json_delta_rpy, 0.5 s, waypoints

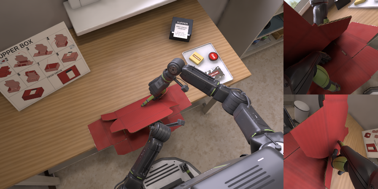R 503 -105 809, 1 -10 -99, -11 99 -10, 0, tips 29 83 80, 24 149 89, 6 40 64, -10 38 59, -13 28 93. L 387 -17 800, -5 2 -100, -99 11 5, 88, tips 15 5 124, 21 -98 125, 4 -99 125, -13 -99 121, -28 -99 105. Base. Camera 148 166 1885, 34 -17 -92, -42 -91 1

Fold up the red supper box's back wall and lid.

{"right": {"position": {"x": 16.4, "y": -0.2, "z": 16.3}, "rotation": {"roll": 2.0, "pitch": 0.5, "yaw": -0.8}, "thumb": {"thumb_x": 0.1, "thumb_y": 0.0, "thumb_z": 0.1}, "index": {"index_x": 11.3, "index_y": -9.0, "index_z": 10.5}, "middle": {"middle_x": 0.0, "middle_y": -0.9, "middle_z": 0.9}, "ring": {"ring_x": 0.0, "ring_y": 0.1, "ring_z": 0.0}, "little": {"little_x": 1.2, "little_y": -0.1, "little_z": -0.2}}, "left": {"position": {"x": -0.4, "y": 0.6, "z": -13.5}, "rotation": {"roll": 0.1, "pitch": 3.2, "yaw": -0.6}, "grip": 0.99, "thumb": {"thumb_x": 0.3, "thumb_y": 0.6, "thumb_z": 0.2}, "index": {"index_x": -0.2, "index_y": -0.9, "index_z": 0.3}, "middle": {"middle_x": 3.0, "middle_y": -14.0, "middle_z": -1.0}, "ring": {"ring_x": 0.0, "ring_y": -0.2, "ring_z": 0.0}, "little": {"little_x": 0.0, "little_y": -0.1, "little_z": 0.4}}, "base": {"forward": 0.0, "left": 0.2, "turn_left": 0.0}}
